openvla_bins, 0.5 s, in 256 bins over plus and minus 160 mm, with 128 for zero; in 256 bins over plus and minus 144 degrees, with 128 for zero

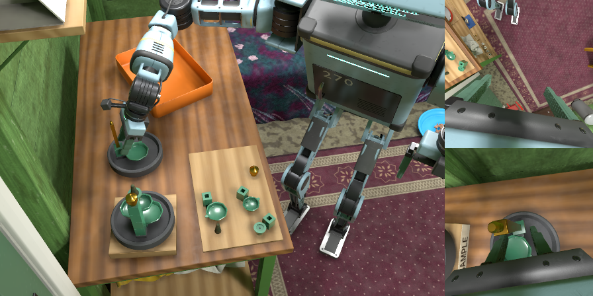R -299 -11 1311, -41 68 61, -31 -73 61, 46. L 437 76 915, 0 63 77, 85 40 -33, 110. Base. Camera 1880, 0 -63 -77

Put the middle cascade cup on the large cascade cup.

188 136 67 128 136 138 108 128 128 128 128 128 128 255 128 128 128
